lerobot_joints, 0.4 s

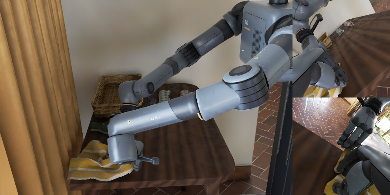R joints 56 10 -60 63 71 -52 -29, 588 140 39, 0 1 -100, 18 98 1, 26, tips 17 26 123, 25 68 125, 6 68 124, -14 68 121. L joints 57 58 -72 62 142 -70 -104, 568 252 48, 0 -25 -97, 13 96 -25, 0, tips 15 -42 125, 24 -50 125, 6 -53 126, -13 -48 121. Torso joints 657. Base. Camera 537 1063 648, -1 -92 -40, -100 3 -4
{"right_j1.pos": 56.3, "right_j2.pos": 10.4, "right_j3.pos": -59.9, "right_j4.pos": 63.5, "right_j5.pos": 70.9, "right_j6.pos": -51.5, "right_j7.pos": -29.0, "right_grip.pos": 27, "right_thumb_x.pos": 17.0, "right_thumb_y.pos": 25.7, "right_thumb_z.pos": 123.1, "right_index_x.pos": 25.4, "right_index_y.pos": 67.7, "right_index_z.pos": 124.8, "right_middle_x.pos": 5.6, "right_middle_y.pos": 68.3, "right_middle_z.pos": 124.3, "right_ring_x.pos": -14.5, "right_ring_y.pos": 68.3, "right_ring_z.pos": 121.0, "left_j1.pos": 56.9, "left_j2.pos": 57.6, "left_j3.pos": -72.3, "left_j4.pos": 62.4, "left_j5.pos": 142.3, "left_j6.pos": -70.0, "left_j7.pos": -103.6, "left_grip.pos": 0, "left_thumb_x.pos": 15.4, "left_thumb_y.pos": -41.8, "left_thumb_z.pos": 124.6, "left_index_x.pos": 23.7, "left_index_y.pos": -49.8, "left_index_z.pos": 124.7, "left_middle_x.pos": 5.6, "left_middle_y.pos": -52.6, "left_middle_z.pos": 125.9, "left_ring_x.pos": -12.6, "left_ring_y.pos": -47.7, "left_ring_z.pos": 120.9, "t1.pos": 656.8, "forward.pos": 0.0, "left.pos": 0.0, "turn_left.pos": 0.0}

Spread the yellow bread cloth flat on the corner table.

{"right_j1.pos": 56.3, "right_j2.pos": 9.4, "right_j3.pos": -60.0, "right_j4.pos": 61.5, "right_j5.pos": 71.3, "right_j6.pos": -50.8, "right_j7.pos": -30.4, "right_grip.pos": 27, "right_thumb_x.pos": 17.1, "right_thumb_y.pos": 25.5, "right_thumb_z.pos": 123.1, "right_index_x.pos": 25.5, "right_index_y.pos": 67.6, "right_index_z.pos": 124.8, "right_middle_x.pos": 5.6, "right_middle_y.pos": 68.7, "right_middle_z.pos": 124.3, "right_ring_x.pos": -14.8, "right_ring_y.pos": 68.9, "right_ring_z.pos": 121.0, "left_j1.pos": 56.9, "left_j2.pos": 57.6, "left_j3.pos": -72.3, "left_j4.pos": 62.3, "left_j5.pos": 142.3, "left_j6.pos": -70.0, "left_j7.pos": -103.6, "left_grip.pos": 0, "left_thumb_x.pos": 19.7, "left_thumb_y.pos": -66.2, "left_thumb_z.pos": 115.1, "left_index_x.pos": 22.9, "left_index_y.pos": -36.6, "left_index_z.pos": 119.3, "left_middle_x.pos": 5.6, "left_middle_y.pos": -44.3, "left_middle_z.pos": 121.5, "left_ring_x.pos": -12.2, "left_ring_y.pos": -47.6, "left_ring_z.pos": 120.9, "t1.pos": 656.8, "forward.pos": 0.2, "left.pos": 0.0, "turn_left.pos": 0.0}
